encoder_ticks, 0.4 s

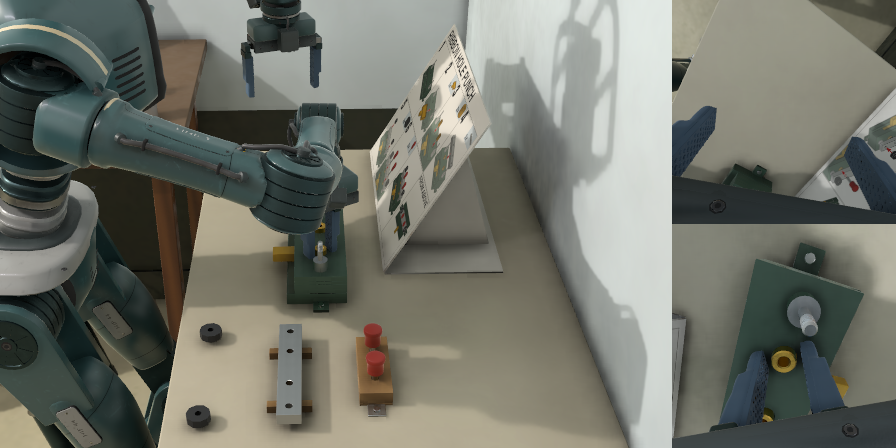R joints 75 15 -99 99 -107 80 -33, 380 4 863, 0 0 -100, -87 -49 0, 29. L joints 92 85 -94 129 89 -88 -26, 323 338 992, -1 0 -100, 94 34 -1, 110. Torso joints 436. Base. Camera 356 -1261 1673, 3 85 -52, 100 -4 0
2897,2217,927,3170,834,2959,1673,29,3090,3012,976,3521,3060,1045,1757,110,436,0,0,2048

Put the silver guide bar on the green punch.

2926,2231,951,3202,866,2989,1685,29,3090,3012,976,3521,3060,1045,1757,110,436,0,0,2048
